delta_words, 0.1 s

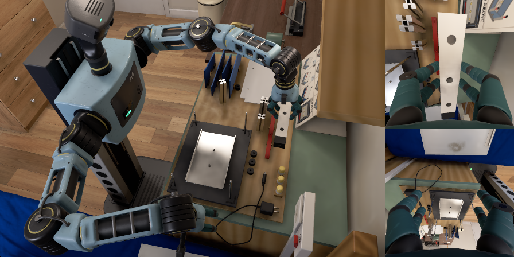R -69 788 296, 6 95 31, -98 0 19, 100, tips 19 -58 131, 19 58 131, -19 58 131, -19 -58 131. L 248 812 669, 14 99 -4, 95 -14 -27, 30, tips 19 23 130, 19 -23 130, -19 -24 130, -19 22 130. Base. Camera 1793, -7 79 61, 100 9 0

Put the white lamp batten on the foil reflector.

R right 0 tipaway 0 open 1t500500500i500500500m500500500r500500500 L left 59 up 23 near 15 ccw 1 tipleft 1 close 15t500481492i500530486m500531486r500471486 B500500500
